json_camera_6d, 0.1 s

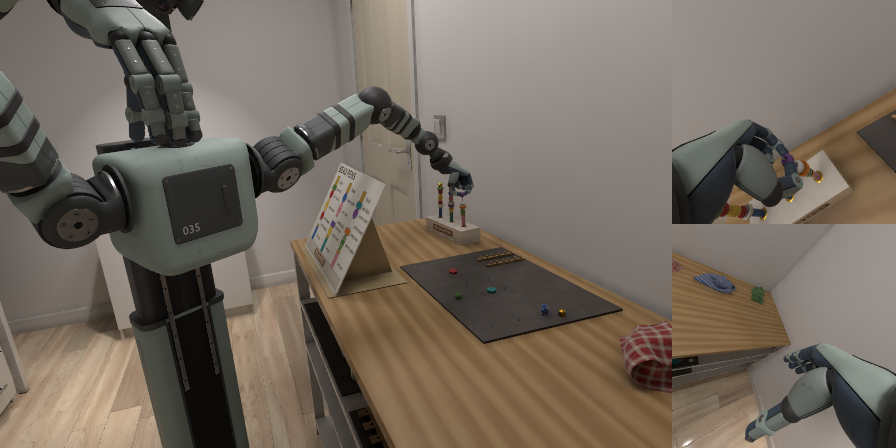R -146 -78 365, 9 95 28, 70 14 -70, 81, tips 13 -10 103, 18 89 104, 3 90 105, -11 90 102. L 388 -84 1350, 16 98 10, -89 18 -41, 5, tips 15 -26 90, 16 -49 91, 5 -38 54, -9 -35 49. Base. Camera 482, -9 -95 -28
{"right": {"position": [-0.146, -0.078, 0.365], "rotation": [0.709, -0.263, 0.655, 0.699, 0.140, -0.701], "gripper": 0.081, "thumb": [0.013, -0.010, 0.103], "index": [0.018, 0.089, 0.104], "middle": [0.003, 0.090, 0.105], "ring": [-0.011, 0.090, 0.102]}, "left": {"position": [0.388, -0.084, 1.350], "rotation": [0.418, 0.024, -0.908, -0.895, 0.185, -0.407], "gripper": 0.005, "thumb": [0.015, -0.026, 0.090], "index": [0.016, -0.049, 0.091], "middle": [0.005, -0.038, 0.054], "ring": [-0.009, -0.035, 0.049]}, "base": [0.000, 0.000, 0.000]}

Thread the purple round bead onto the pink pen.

{"right": {"position": [-0.146, -0.078, 0.365], "rotation": [0.709, -0.264, 0.654, 0.699, 0.139, -0.701], "gripper": 0.081, "thumb": [0.013, -0.010, 0.103], "index": [0.018, 0.089, 0.104], "middle": [0.003, 0.090, 0.105], "ring": [-0.011, 0.090, 0.102]}, "left": {"position": [0.390, -0.073, 1.353], "rotation": [0.418, 0.024, -0.908, -0.895, 0.186, -0.407], "gripper": 0.000, "thumb": [0.015, -0.030, 0.089], "index": [0.015, -0.046, 0.090], "middle": [0.005, -0.038, 0.054], "ring": [-0.009, -0.035, 0.049]}, "base": [0.000, 0.000, 0.000]}
